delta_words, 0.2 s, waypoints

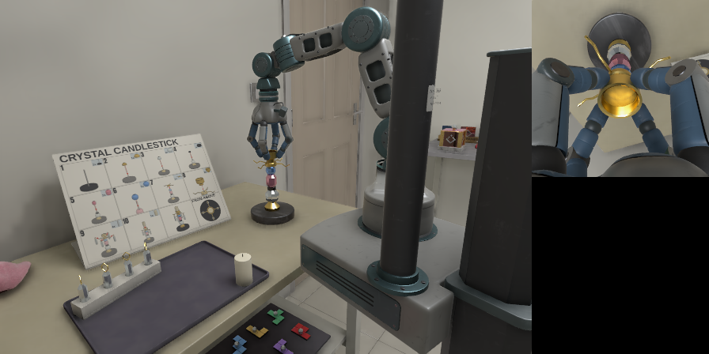R 5 204 983, -1 100 1, -93 -1 36, 39, tips 0 -29 156, 28 0 157, 0 29 157, -30 0 157. Base. Camera 421, -1 28 96, 100 4 0

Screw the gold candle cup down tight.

R right 1 down 18 tipnear 1 cw 20 tipright 1 close 14t500530484i457500471m500458473r545500471 B500500500
